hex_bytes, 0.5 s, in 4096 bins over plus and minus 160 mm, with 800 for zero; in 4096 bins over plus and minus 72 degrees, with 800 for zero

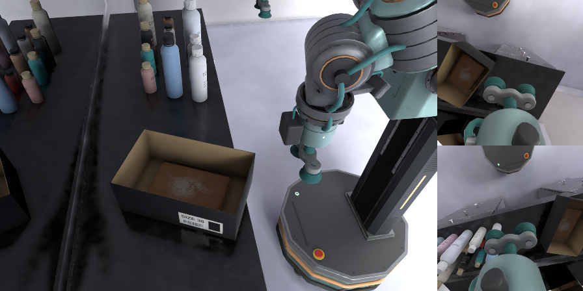R 111 399 823, 0 100 0, 14 0 -99, 40. L 133 400 330, 0 100 0, 14 0 -99, 40. Camera 1610, 0 74 67, 100 0 0

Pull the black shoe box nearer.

8008008008008008000008017729218B378778B000
